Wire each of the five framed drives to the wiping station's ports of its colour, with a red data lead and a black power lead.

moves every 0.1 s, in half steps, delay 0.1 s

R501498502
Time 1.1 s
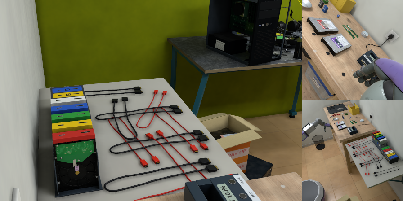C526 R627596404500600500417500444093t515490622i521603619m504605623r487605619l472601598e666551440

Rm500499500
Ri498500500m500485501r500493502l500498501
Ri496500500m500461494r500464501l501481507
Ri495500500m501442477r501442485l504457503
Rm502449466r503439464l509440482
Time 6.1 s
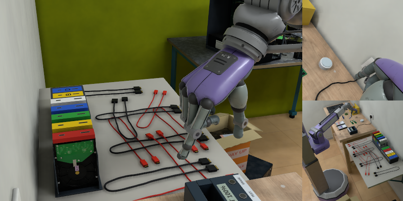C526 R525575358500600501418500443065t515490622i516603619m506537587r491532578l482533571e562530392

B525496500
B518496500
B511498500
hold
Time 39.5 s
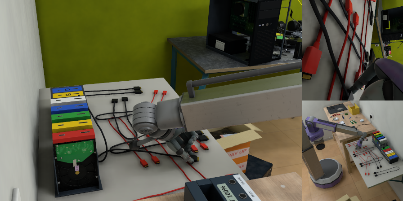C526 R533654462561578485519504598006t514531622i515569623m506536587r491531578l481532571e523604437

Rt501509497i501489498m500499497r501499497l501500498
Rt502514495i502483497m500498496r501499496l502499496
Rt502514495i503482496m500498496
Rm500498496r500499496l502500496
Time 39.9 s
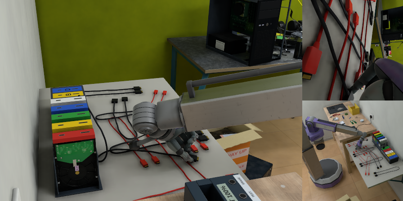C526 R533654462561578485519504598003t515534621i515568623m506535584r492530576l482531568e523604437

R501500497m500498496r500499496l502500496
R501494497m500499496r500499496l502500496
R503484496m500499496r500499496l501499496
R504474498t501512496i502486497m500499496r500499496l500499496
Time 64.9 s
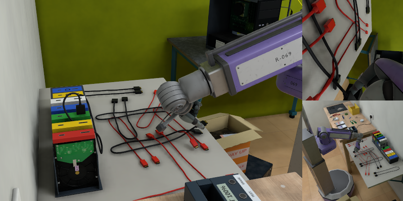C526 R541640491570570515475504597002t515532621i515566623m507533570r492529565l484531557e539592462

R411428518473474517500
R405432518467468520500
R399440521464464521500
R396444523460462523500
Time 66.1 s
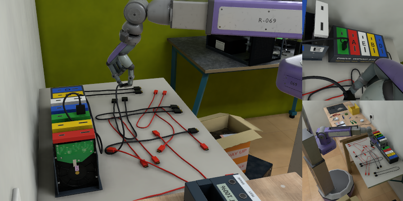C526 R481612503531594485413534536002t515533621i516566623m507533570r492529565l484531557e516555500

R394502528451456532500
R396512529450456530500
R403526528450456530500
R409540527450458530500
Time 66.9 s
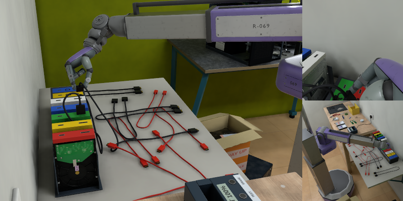C526 R444621512519581444404502471002t515533621i516566623m507533570r492529565l484531557e484578541

R500530500498500501500
Rt504516494l500501500
Rt503510497i501488498
Rt502506499i500493499
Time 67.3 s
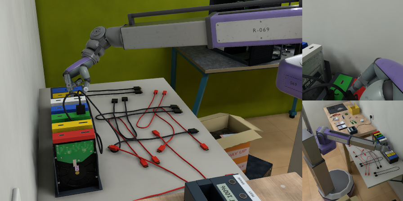C526 R443628512518579442405499469002t515533621i516566623m507533570r492529565l484531557e482586543

Rl500500501
Rt501507498m500500501
Rt501508497i500494499l501499502
hold
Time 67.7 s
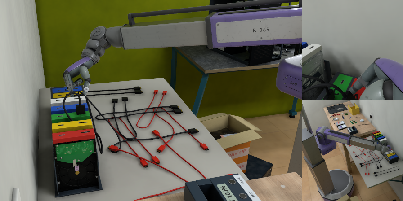C526 R443628512518579442405499469003t516531622i515566623m507533570r492529564l483531556e482586543

hold
hold
hold
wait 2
R504502498490504498500
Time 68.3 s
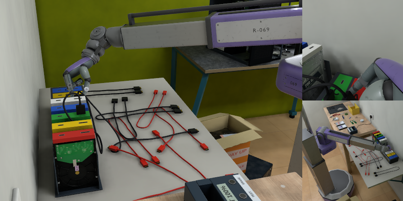C526 R443628512518579442405499469003t516531622i515566623m507533571r492529564l483531557e482586543

R503506496482506495500
R502508499477508493500
R501508497477508493500
R502504499485506496500
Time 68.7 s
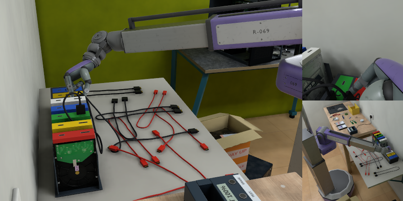C526 R443629512518571432404499473003t516531622i515566623m507533571r492529564l483531557e483590545

hold
R502498499t500508498i501494499m500500501r499501499
hold
hold
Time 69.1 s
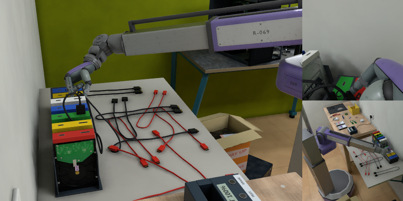C526 R443629511518568429403499475003t516532622i515566623m507533571r492529564l483531557e483593547

hold
hold
hold
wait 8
R502500499498502496500
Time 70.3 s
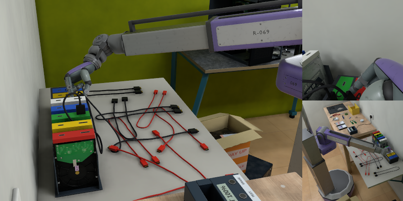C526 R443629511518568429403499475003t515532622i515567623m507533572r492529565l483531557e483593547

R500502500497504495500
R500504500
R500504500499502498500
R502506499
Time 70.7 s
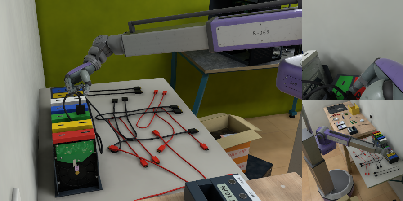C526 R443630511518567428403501476003t515532622i515567623m507533572r492529565l483531557e483593547

R501506502502500499500
R500502504512500503500
R498498505525500506500
R500494504533500509500
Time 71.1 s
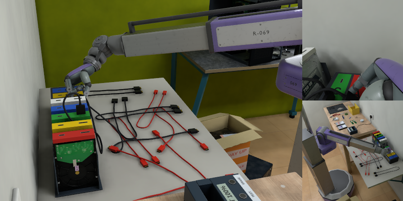C526 R443631512518570431403502477003t515532622i515567623m507533572r492529565l483531557e483593547

R502494504533498509500
R503494501533498509500
R501494497532500507500
R502496495532500507500
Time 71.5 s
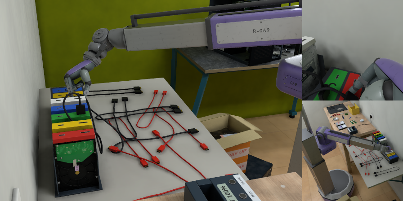C526 R442631513514583446403501476003t515532622i515567623m507533572r492529565l483531557e485586541

R502496495530500508500
R502496495520500506500
R502498495
hold
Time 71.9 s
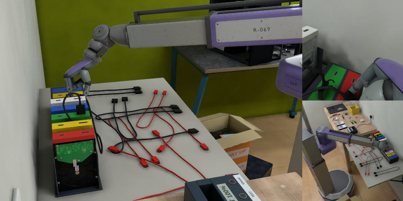C526 R442631513510592463403502477003t515532622i515567623m507533572r492529565l483531557e487582534

hold
R502498499
hold
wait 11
R497480512512498503500
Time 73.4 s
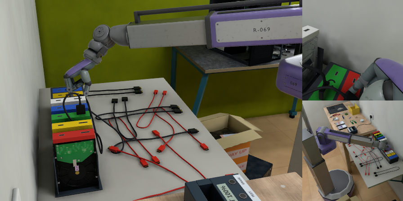C526 R442631513510592463403502477003t515532622i515567623m507533572r492529565l483531557e487582533

R490466527524498504500
R483468543537496509500
R477484555547494511500
R475498556550494512500
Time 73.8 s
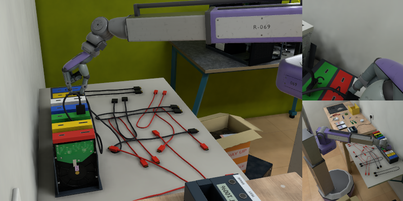C526 R440627520507598481403502475003t515532622i515567623m507533572r492529565l483531557e486575532

R481510549543496511500t501510497i501491499m500500499
R488520535529496506500t501511496i501489498r500500498
R492524521517498503500t501513495i502487497
R496518511t501511496i502489498m500500499l501500500
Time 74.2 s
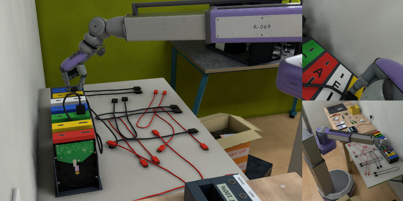C526 R436629529503600505404504473003t515532622i515566623m507533571r492529565l483531557e485574530

Rt501507498i501494499
hold
Ri500493499l500500501
Rm500500501
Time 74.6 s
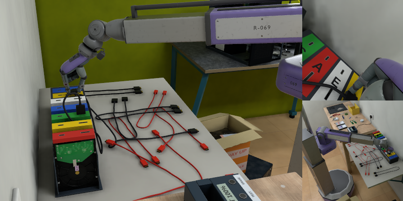C526 R436631530502600508404504473003t515532622i516567623m507533570r492529564l483531557e484577530

R502502499
R500508500
R500512500
R500512500
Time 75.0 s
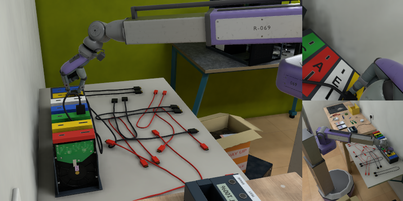C526 R436632530502600508404504473003t515532622i515566623m507533571r492529564l482530557e484577530

R501508497508500503500
R502504495520500506500
R503504492532498507500t501510497i501492499
R503506492537498507500t501512496i502490498m500500499
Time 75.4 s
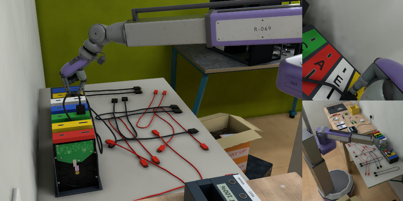C526 R436633530500599513404504473003t515531622i515566623m507533571r492529564l482530557e485579527

R504506494537498509500t501514495i502488498
R504506494537498509500t501516494i502487497
R505506496537498509500t502517493i502485496
R503508496537498509500t502517493i502484496
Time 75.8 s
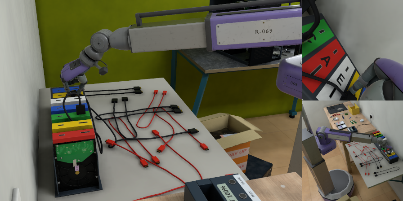C526 R436633529494592540404505473002t515532621i516566623m507533570r492529564l482530557e488580516

R503508496536498510500l501501500
R503510496536498512500t502516494
R504510498536498512500
R504510498536500512500
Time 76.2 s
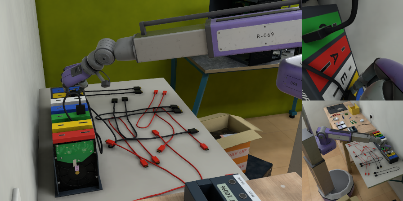C526 R436634529486579560404504472002t515533621i516566623m507533570r492529564l483531556e492585507

R502510499536500512500
R503510496536500512500
R501508497530498508500
hold
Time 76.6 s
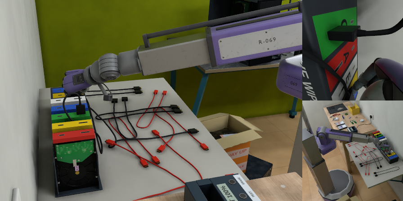C526 R436634529481563575404503473002t515533621i515567623m507533570r492529564l483531556e496592499

R501500502
R501496502
R501486502
R501476502t502513496i502485497m500500499
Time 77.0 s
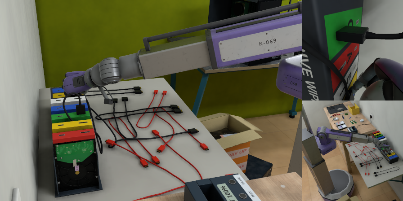C526 R436634529479557579404504472002t515533621i516567623m507533570r492529564l483531556e496594497

R501464502t502508498i501491499
R500456500t501506498i500493499l501500501
R500460500t501507498m500500501
R502476499
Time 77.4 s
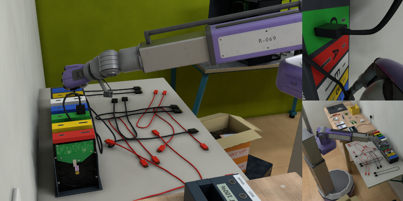C526 R436627529480558579404504472003t515532622i515566623m507533570r492529564l483531557e497589497

Ri501494499
hold
hold
hold
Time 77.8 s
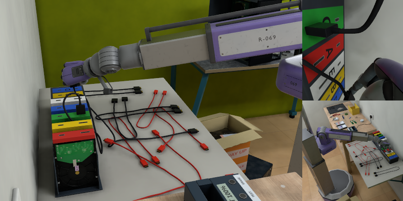C526 R436625529480557579404504473003t515531622i516566623m507533571r492529564l483531557e497587496

R503478496488502497500t501510497i501492499m500500501l501500502
R506462493470502492500t501513496i501489498l501500501
R507458488455502488500t502515494i502487497m500500499
R507472488444502484500t502518493i502484496
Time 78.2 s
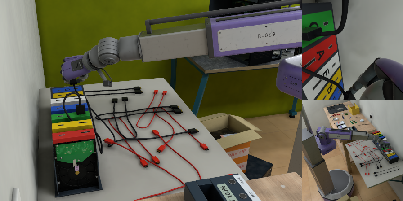C526 R437621528483568572404504473003t515532622i515566623m507533571r492529564l483531557e496581498

R507480486439502482500t503521492i503480495
R505486487434500482500t502522490i503477493
R507490486435500484500t503525489i504474492
R507494488435502484500t503527487i505471490
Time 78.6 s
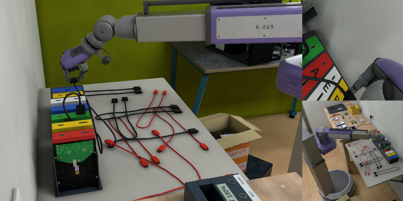C526 R438619524492592539404503473001t515533621i515566623m507533570r492529564l483531557e493569509

R507496488436502481500
R506500489436502481500
R507504488434502482500t504527487
R507508488434502482500
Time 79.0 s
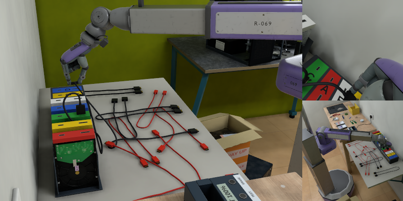C526 R440619520503600497404502473001t515533621i515566623m507533570r492529564l483531557e489566523

R508512489436502481500
R507516488435502480500
R509524487436502481500
R509530487439502482500
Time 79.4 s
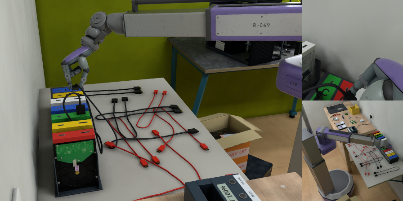C526 R441621515514589456404501473001t515533621i515566623m507533570r492529564l483531557e484573538

R507536488455502488500
R505536491474502492500
R504524494t503524489i504475492l501500500
Rt502516494i503484496
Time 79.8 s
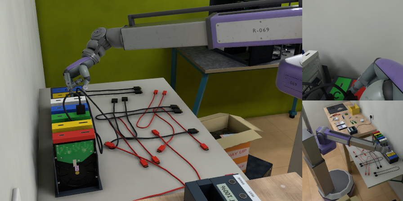C526 R442627513519573434403501474001t515533621i515566623m507533570r492529564l483531557e482587546

R502500499t502512496i502488498
hold
hold
hold
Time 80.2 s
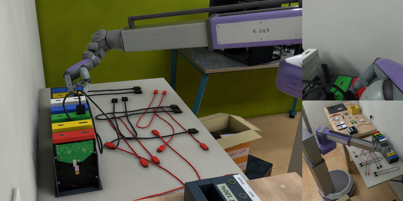C526 R443628512519572434403501474002t515533621i516566623m507533570r492529564l483531556e482589546

hold
Rt501511496i501491498
Ri501492498
Rt501509497
hold
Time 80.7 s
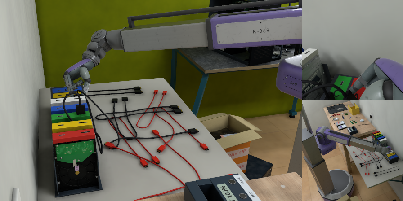C526 R443628512519572434403501474002t515533621i516567623m507533570r492529564l483531556e482589546

Rt501507498i501491499
Ri501492499
R500490504508500503500
R496478511523498507500l501500501
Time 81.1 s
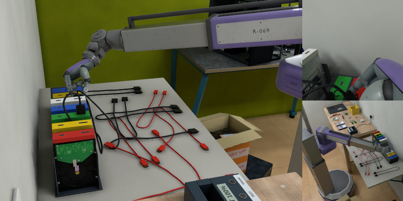C526 R443628512519572434403501474003t515532621i516567623m507533570r492529564l483531556e482589546

R494472516540498510500i500493499m500500501
R493480519552498511500
R492488521557498513500t502509497
R492496521560496514500t502511496i501491498
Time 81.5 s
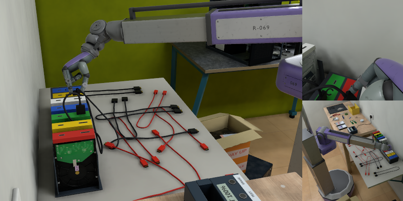C526 R441625516515586452404502473003t515532622i515566623m507533571r492529564l483531557e483579541

R492500521558496515500t502513496i502489498m500500499
R492504521558498515500t502514495i502486497
R491508522560498516500t502515494i503484496
R491514522560498516500t502516494i503482496
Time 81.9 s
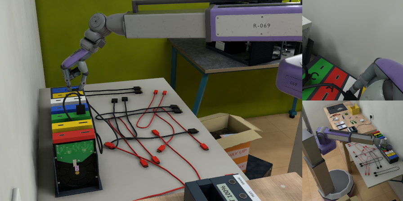C526 R439626522507599489404504472002t516533621i515567623m507533570r492529564l483531557e485572531

R493520519551498514500
R494526516535498508500
R496524511520498504500
Rt502514495i501486497
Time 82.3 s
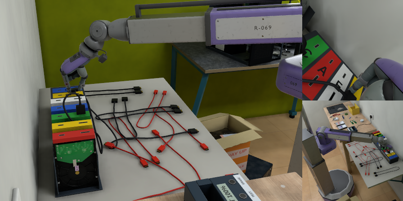C526 R437629527499598521404505473002t516533621i517566623m507533570r492529564l483531557e487575521

Rt501509497i500492498
R502498499501500502500t501507498i500493499
Ri500493499m500500501
hold
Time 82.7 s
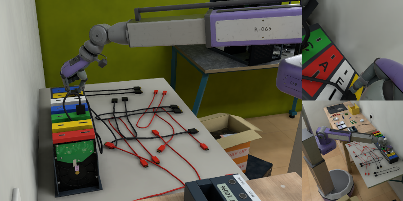C526 R437631528498596526404506472002t516533621i516567623m507533570r492529564l483531557e487577520

hold
R503506501
R503512501500502500500
R503514501
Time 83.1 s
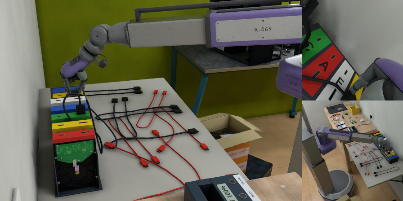C526 R437631528498596527404506472003t516532622i515566623m507533571r492529564l483531557e488577520

R502510499503500501500
R503506496515498504500
R502506495530498508500t501510497i501492499
R503506492538498511500t501512496i501490498
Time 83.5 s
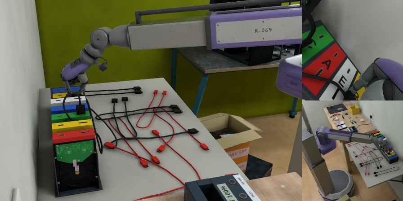C526 R437633528497595530404505473003t516532622i515566623m507533571r492529564l483531557e488579518

R504508494541498512500t501514495i501488498
R505508496541498512500t502515494i502486497m500500499
R503510496541498512500t502517493i503484496
R503510496539498513500
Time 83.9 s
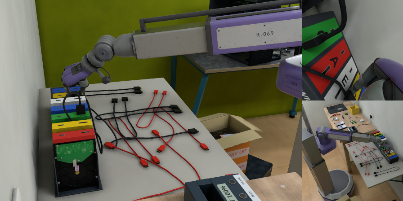C526 R437634528489584553404505473002t515533621i515566623m507533571r492529564l483531557e492583507

R503510496540498514500
R503512496541498512500i502483496
R503510496540500510500
R502508499525500506500
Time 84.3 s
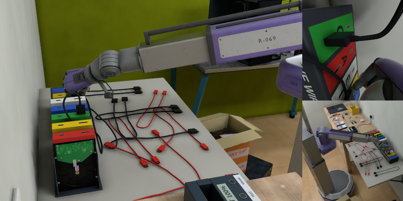C526 R437634527481565573404503473002t516533621i516567623m507533570r492529564l483531557e497591498

R500504500512500503500
hold
hold
R501502502500500500500
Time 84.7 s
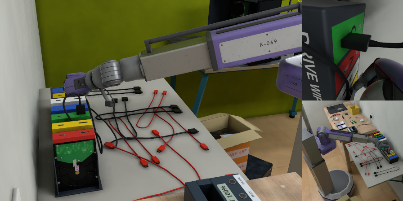C526 R437634527480556581404504473002t515533621i515567623m507533570r492529564l483531557e498595494

hold
Rt503526488i505471491m500500501
Rt504530484i506466487
Rt504531484
R501500502i506466487
R501498502m500500499
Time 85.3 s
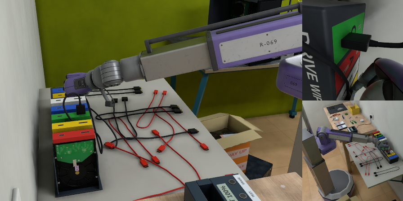C526 R437634527479556580404503473001t515534621i515566623m507533571r492529564l483531557e498595494

R501494502
R500488500
R500480500t504528486i505470489
R502472499t503520492i503478494l500500499
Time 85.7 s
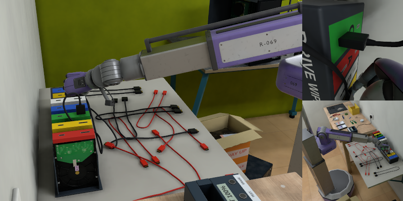C526 R437633527479556580404504473001t515534621i516566623m507533570r492529564l483531557e498594495

R503466501t502514495i502485497
R501470502l501500500
R500482500
hold
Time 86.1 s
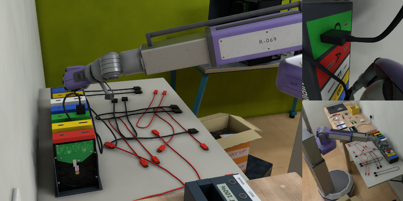C526 R437628527479556580404504473002t515533621i515567623m507533570r492529563l482531556e498589495

hold
hold
hold
R503480496482500495500
